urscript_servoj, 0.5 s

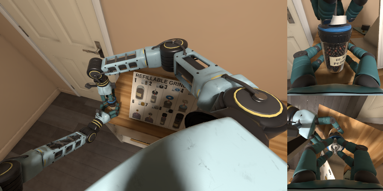R joints 78 24 -95 83 -100 79 -88, 497 -75 1015, 1 0 -100, 86 -51 0, 8, tips 19 -12 130, 19 12 129, -19 14 129, -19 -14 130. L joints 56 16 -120 65 79 37 83, 496 -75 929, 48 -86 -17, -88 -48 0, 49, tips 18 32 131, 19 -33 131, -19 -34 131, -19 32 131. Torso joints 868. Base. Head -35 57. Camera 109 -40 1555, 45 -31 -84, -57 -82 0
servoj([1.3611, 0.4170, -1.6625, 1.4528, -1.7486, 1.3706, -1.5431]) # right
rq_move(237) # right
set_thumb([0.019, -0.012, 0.130]) # right
set_index([0.019, 0.012, 0.129]) # right
set_middle([-0.019, 0.014, 0.129]) # right
set_ring([-0.019, -0.014, 0.130]) # right
servoj([0.9848, 0.2854, -2.1000, 1.1342, 1.3725, 0.6471, 1.4517]) # left
rq_move(143) # left
set_thumb([0.018, 0.032, 0.131]) # left
set_index([0.019, -0.033, 0.131]) # left
set_middle([-0.019, -0.034, 0.131]) # left
set_ring([-0.019, 0.032, 0.131]) # left
set_torso([0.868])
set_base([0.000, 0.000, 0.0000])
set_head([-0.6051, 0.9921])

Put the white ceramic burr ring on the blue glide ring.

servoj([1.3672, 0.4202, -1.6575, 1.4566, -1.7378, 1.3813, -1.5460]) # right
rq_move(202) # right
set_thumb([0.019, -0.026, 0.130]) # right
set_index([0.019, 0.026, 0.130]) # right
set_middle([-0.019, 0.027, 0.129]) # right
set_ring([-0.019, -0.028, 0.130]) # right
servoj([0.9811, 0.2832, -2.1027, 1.1300, 1.3689, 0.6526, 1.4549]) # left
rq_move(176) # left
set_thumb([0.018, 0.001, 0.121]) # left
set_index([0.018, 0.017, 0.103]) # left
set_middle([-0.020, 0.017, 0.104]) # left
set_ring([-0.020, -0.017, 0.104]) # left
set_base([0.000, 0.000, 0.0004])
set_head([-0.6029, 0.9908])
